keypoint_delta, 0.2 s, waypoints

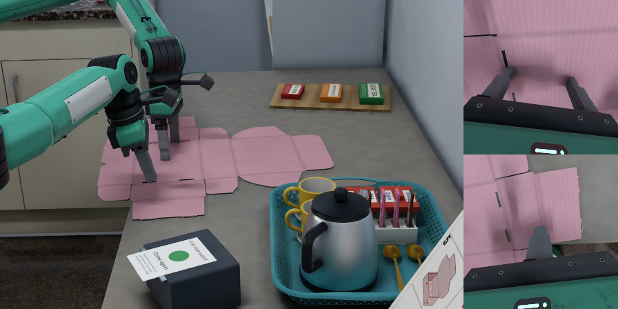R -174 603 1278, 25 97 6, 9 4 -99, 0. L -156 645 1511, 1 100 0, -15 0 -99, 88. Base. Camera 1460, -1 41 91, 100 3 0

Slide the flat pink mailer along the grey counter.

R559501490479504499480503490 L499514500498500498497499507 B500500500
